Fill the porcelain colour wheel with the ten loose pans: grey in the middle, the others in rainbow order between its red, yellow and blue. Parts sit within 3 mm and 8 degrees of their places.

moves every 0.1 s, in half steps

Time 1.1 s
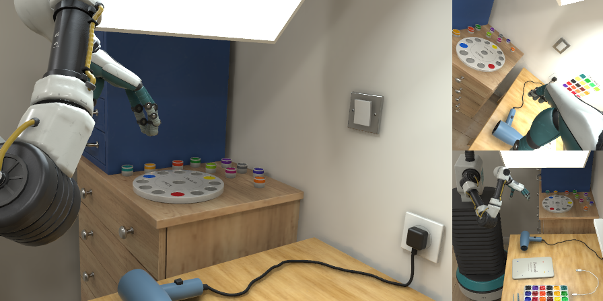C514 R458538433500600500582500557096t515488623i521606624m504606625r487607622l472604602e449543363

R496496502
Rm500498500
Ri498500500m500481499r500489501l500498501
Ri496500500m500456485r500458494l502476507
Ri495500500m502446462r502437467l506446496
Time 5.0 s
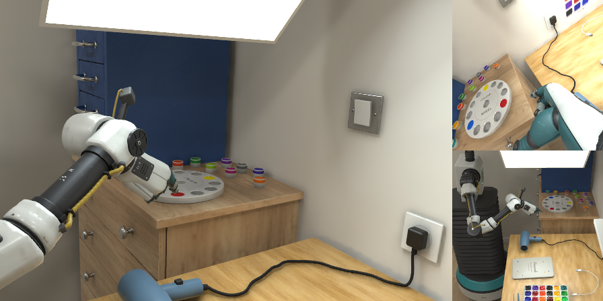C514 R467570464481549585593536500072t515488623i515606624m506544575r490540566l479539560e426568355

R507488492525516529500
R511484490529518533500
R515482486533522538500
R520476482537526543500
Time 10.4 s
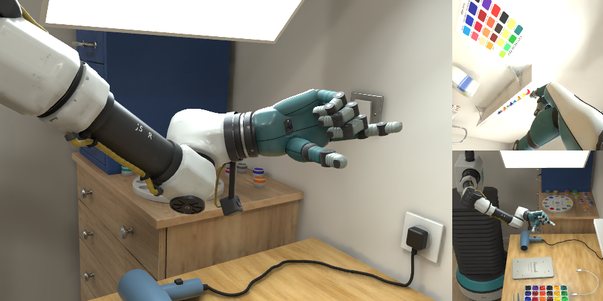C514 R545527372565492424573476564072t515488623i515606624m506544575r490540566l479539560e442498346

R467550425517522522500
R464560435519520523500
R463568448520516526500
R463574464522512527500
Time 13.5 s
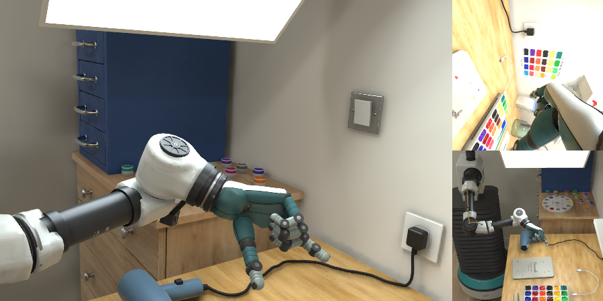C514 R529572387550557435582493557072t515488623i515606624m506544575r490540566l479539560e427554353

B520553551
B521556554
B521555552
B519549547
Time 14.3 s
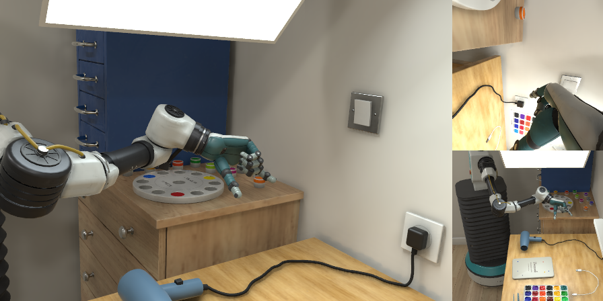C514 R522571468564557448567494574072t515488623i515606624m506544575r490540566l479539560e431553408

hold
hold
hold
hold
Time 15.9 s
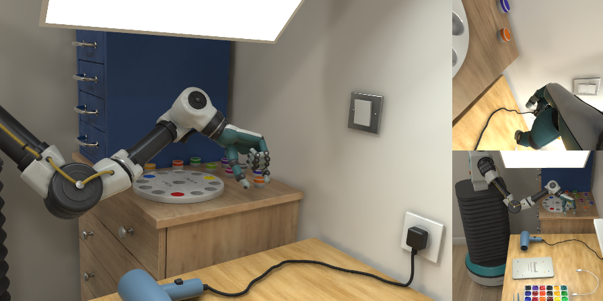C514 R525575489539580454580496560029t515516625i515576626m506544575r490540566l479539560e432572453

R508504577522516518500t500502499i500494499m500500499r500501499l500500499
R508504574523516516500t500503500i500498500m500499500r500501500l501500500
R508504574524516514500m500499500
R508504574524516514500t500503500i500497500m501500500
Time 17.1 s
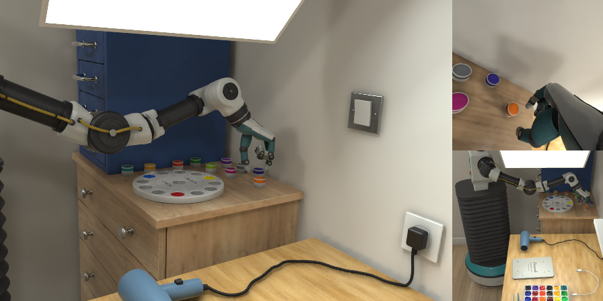C514 R529580533502600493595500530024t515520625i516574625m506544574r490540566l479539560e436550491

R502510532516510505500
R500506516508506502500
hold
hold
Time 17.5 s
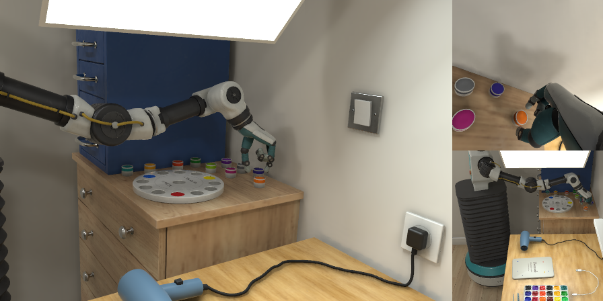C514 R530581538500600500597500525024t515520625i516574625m506544574r490540566l479539560e437547494

R496496500
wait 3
R494496499
hold
hold
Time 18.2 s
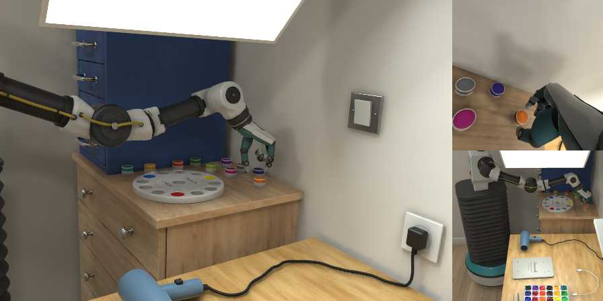C514 R529582538500600500597500525024t515520625i516574625m506544574r490540566l479539560e436548494

hold
R501500498
R505506499
R505512499
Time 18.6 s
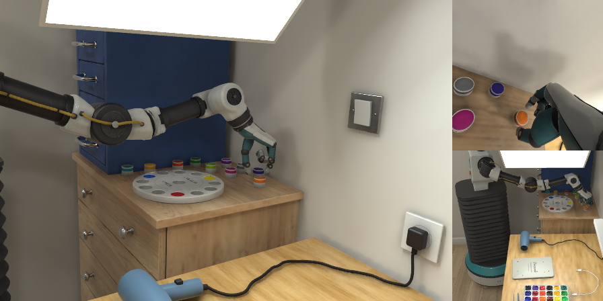C514 R530583538500600500597500525024t515520625i516574625m506544574r490540566l479539560e437547494

R501516498t500502500
R498514499t500507499i500495499m500500499r500500499l500500499
R496512500t500502500i500497500m500499500r499500500l501500500
R496506500t500505499i500496499
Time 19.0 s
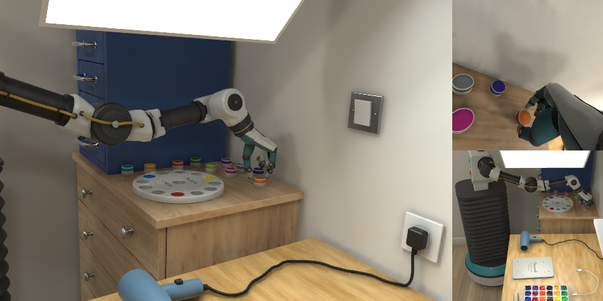C514 R531586538500600500597500525018t515524624i516571625m506543574r490540566l479539559e437546494

Rt500498500i499500500m500500501
hold
Rt500503501i500497501
Rt500504500
Rt500505500i500495500
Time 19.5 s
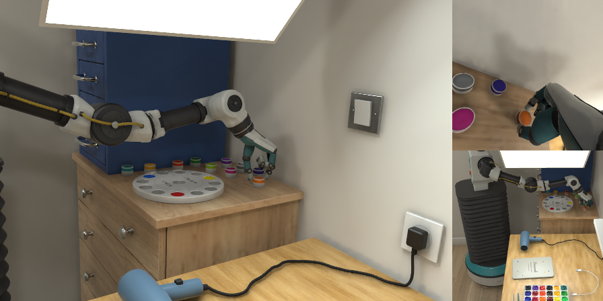C514 R531587538500600500597500525016t515525625i515569626m506543574r490540566l479539560e436547494

Rt500503499i500497499
Rt500508498i501492498m500500498r500500498l500500499
Rt501514496i502487496m500500497r501500497l500500497
R497492498t501515496i502486496m500500497l501500497
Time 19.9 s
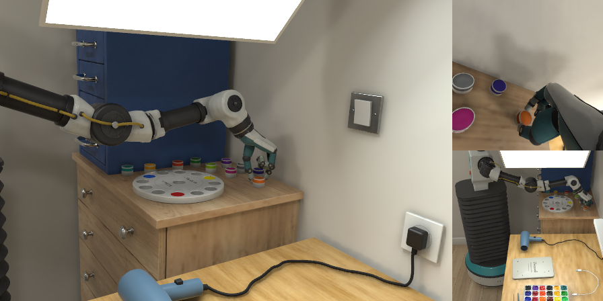C514 R531587538500600500597500525014t515527624i516568625m506544572r490540564l479539558e436547494

R495472497m500500497r500500497
R490450494m500500497r500500497l501501497
R472444484m500500497
R452454472m500500497r500500497l500500498
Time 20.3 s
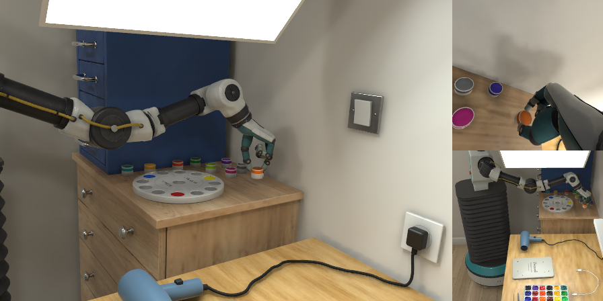C514 R528579536500600500597500525014t515527624i516568625m507544568r491540561l479540554e436549493

R432470458m500500497r500500497l500500498
R420476451
R411488446m500500497r500501498l500501498
R408496444
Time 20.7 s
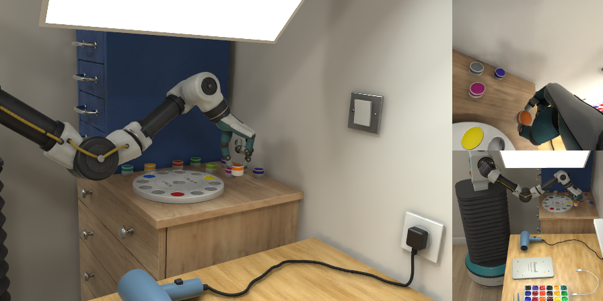C514 R513576526501600500597499525014t515527624i516568625m507544565r491540558l479540552e432564482

R410506445
R418512447m500501498r499501499l500501499
R434518459
R451522469
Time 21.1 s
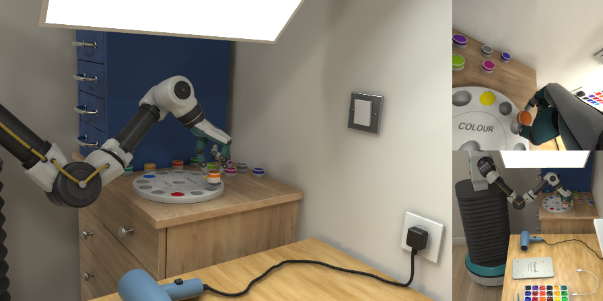C514 R500578518501600500597499525014t515527624i516568625m507545563r490541557l478541551e426576469

R471518483r500502499
hold
R496500500
hold
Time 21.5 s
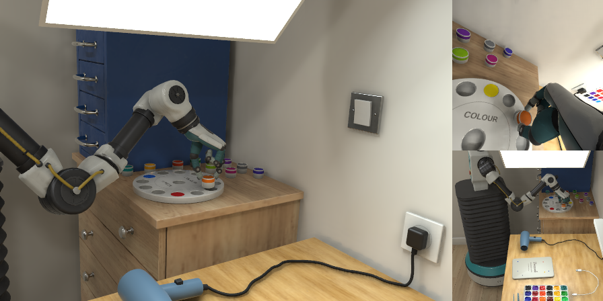C514 R496581516500600500597500525014t515527624i516568625m507545562r490543556l478541551e424578466

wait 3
R500498500
R503500499
R507502500
R508504498
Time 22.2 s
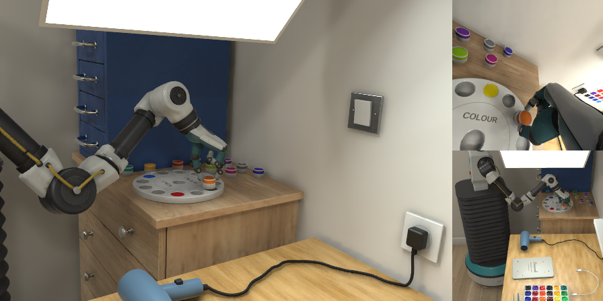C514 R497582516500600500597500525014t515527624i516568625m507545562r490543556l478541551e424578466

R508504498
R505506499501500498500
R500506500
R498510499
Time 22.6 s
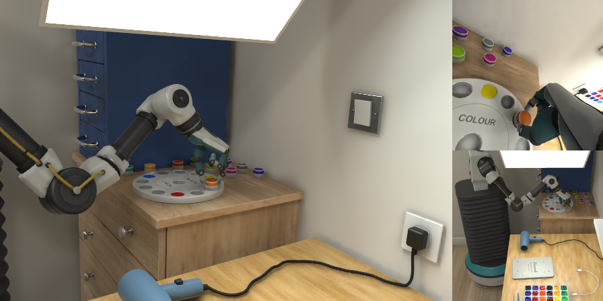C514 R498583515500600500597500525015t516527624i516567625m507545562r490543556l478541551e424578465

R498512499
R498512499
R498510499
R498508499500500500500
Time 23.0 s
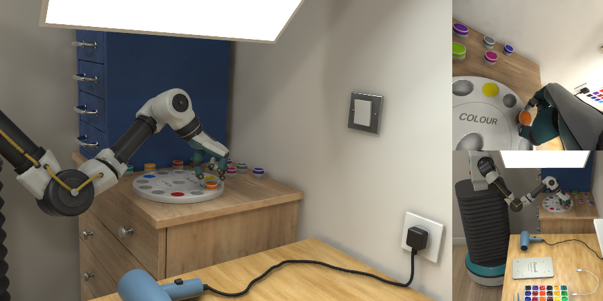C514 R498586516500600500597500526015t516526624i516567625m507545562r490543556l478541551e423579464

R498496499
hold
hold
R498496499
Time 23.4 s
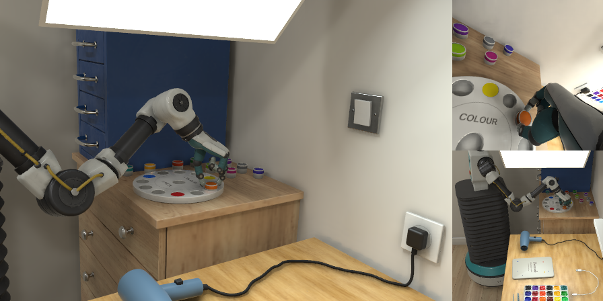C514 R498585516500600500597500526015t516526624i516567625m507545562r490543556l478541551e423579464

hold
hold
R501488498
R501480498
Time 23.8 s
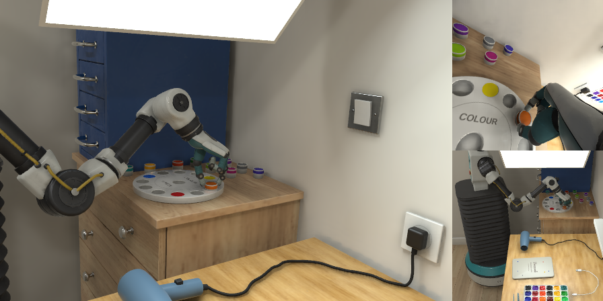C514 R498585516500600500597500526015t516526624i516567625m507545562r490543556l478541551e424579464

R501480498
hold
hold
R498492499
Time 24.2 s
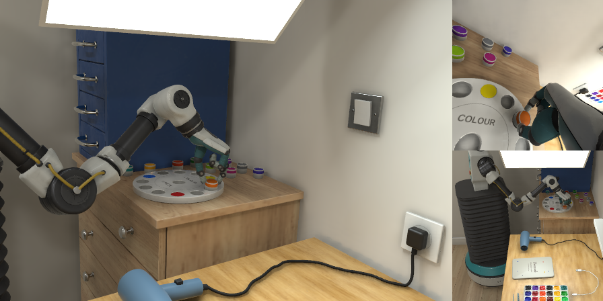C514 R499583515500600500597500526015t516526624i516567625m507545562r490543556l478541551e424578465

hold
R498494499
R501498498
R501502498
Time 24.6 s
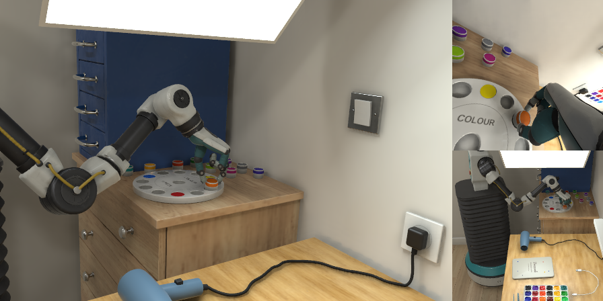C514 R499583515500600500597500526015t516526624i516567625m507545562r490543556l478541551e425578464

R499506497
R499510497498498499500
R498496499500500500500
R500492500
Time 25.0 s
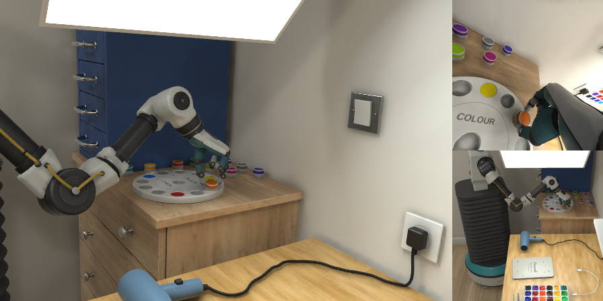C514 R499584515500600500597500526015t516526624i516566625m507545562r490543556l478541551e424578464

hold
hold
Rt500503500i499501501
Rt500498501i499505502m500500502r500499502l500500501
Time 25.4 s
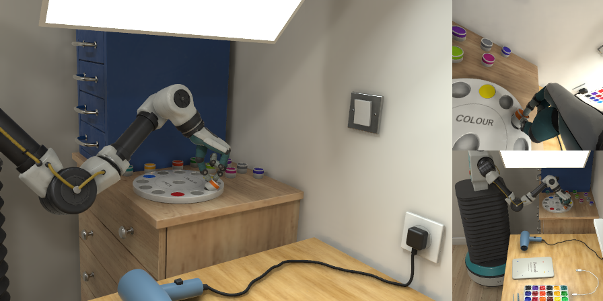C514 R499583515500600500597500526000t516537622i517556622m507545562r490543556l478541551e425578464

Rm500499504r500499503l500499502
R497502501498498499500r500499503l501499503
Rt500502500i500499500m500500503
Ri500498500r500500501
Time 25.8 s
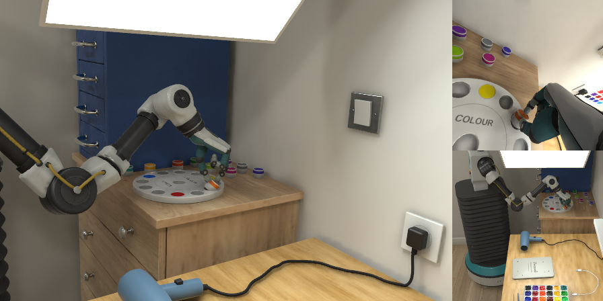C514 R499583515501600500596499526002t516535623i516560624m507544566r490542559l479540554e425578464

Rr500500501l500500501
Rm500500501
R498496499
hold
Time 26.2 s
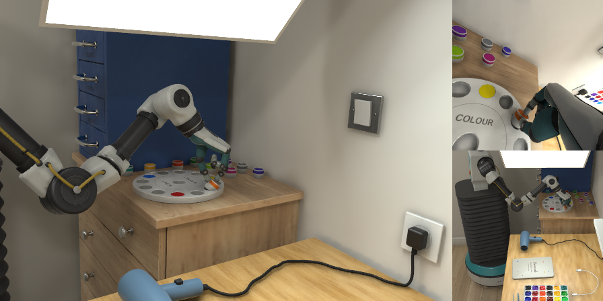C514 R499583515500600500596500526001t516536623i516559624m507544568r490542560l478540555e425578464

Rt500502500i500498500
hold
R497498501t500503500
Ri500498500
